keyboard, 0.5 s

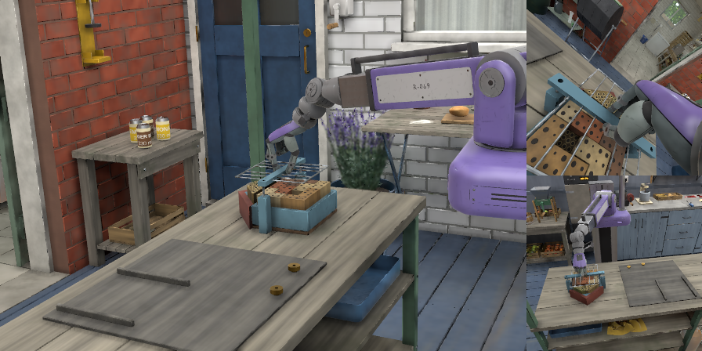R 23 536 1913, -1 100 -1, -90 0 43, 17, tips 16 29 122, 23 61 123, 6 61 122, -8 29 64, -17 31 57. Base. Camera 674, -1 28 96, 100 5 0

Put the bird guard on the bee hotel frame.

> f4 x15
